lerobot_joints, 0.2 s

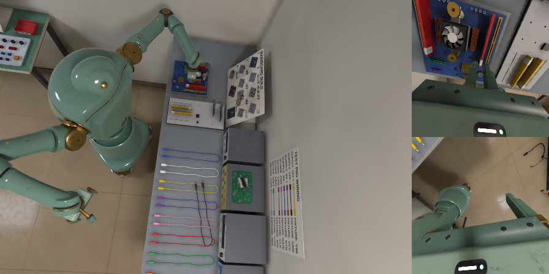R joints 38 143 -29 124 158 -84 25, 300 -457 276, 0 0 -100, 0 -100 0, 110. L joints 62 87 -50 126 124 -111 95, 385 399 113, 0 1 -100, 36 -93 -1, 15. Torso joints 232. Base. Camera 630 -348 1371, -1 34 -94, 90 41 14
{"right_j1.pos": 37.7, "right_j2.pos": 143.2, "right_j3.pos": -29.3, "right_j4.pos": 124.2, "right_j5.pos": 158.4, "right_j6.pos": -84.4, "right_j7.pos": 25.2, "right_grip.pos": 100, "left_j1.pos": 62.2, "left_j2.pos": 87.1, "left_j3.pos": -50.0, "left_j4.pos": 125.9, "left_j5.pos": 123.8, "left_j6.pos": -110.7, "left_j7.pos": 94.8, "left_grip.pos": 14, "t1.pos": 231.7, "forward.pos": 0.0, "left.pos": 0.0, "turn_left.pos": 0.0}

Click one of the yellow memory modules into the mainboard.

{"right_j1.pos": 37.8, "right_j2.pos": 143.2, "right_j3.pos": -29.4, "right_j4.pos": 124.1, "right_j5.pos": 158.5, "right_j6.pos": -84.5, "right_j7.pos": 25.1, "right_grip.pos": 100, "left_j1.pos": 70.2, "left_j2.pos": 77.5, "left_j3.pos": -55.8, "left_j4.pos": 128.9, "left_j5.pos": 126.5, "left_j6.pos": -118.9, "left_j7.pos": 110.3, "left_grip.pos": 16, "t1.pos": 231.1, "forward.pos": 0.0, "left.pos": 0.0, "turn_left.pos": 0.0}
